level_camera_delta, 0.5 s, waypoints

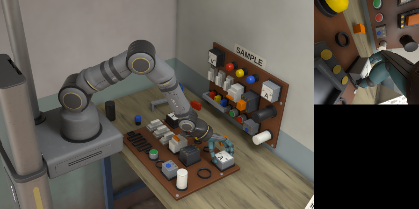R 248 1039 1189, 28 87 -40, 84 -2 54, 52, tips 11 6 104, 17 71 105, 4 72 105. Base. Camera 1081, 0 56 83, 100 0 0

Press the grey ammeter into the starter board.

R498519500500500501485t504531495i501481497m500489498 B500500500
